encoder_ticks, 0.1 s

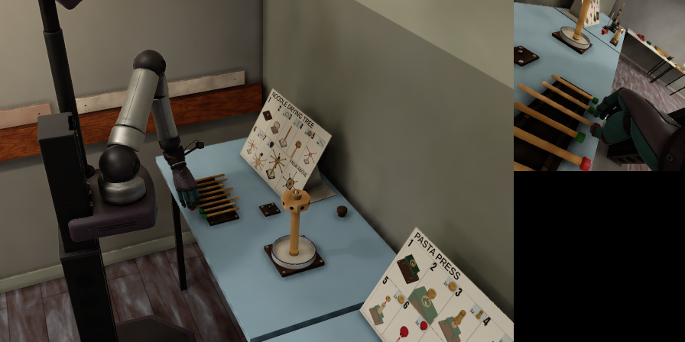R joints -60 56 -1 108 144 -53 -2, 312 208 817, 14 -6 -99, 9 -99 7, 17, tips 15 30 125, 21 60 125, 4 64 125, -12 65 122, -28 66 109. Torso joints 741. Base. Camera 14 -1545 2115, 24 80 -55, 96 -30 0
1370,2690,2041,3279,3690,1444,2020,17,15,30,125,21,60,125,4,64,125,-12,65,122,-28,66,109,741,0,0,2048

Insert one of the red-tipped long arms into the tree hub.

1368,2729,2041,3261,3683,1461,2036,17,15,30,124,21,60,125,4,64,125,-12,64,122,-28,66,109,741,0,0,2048
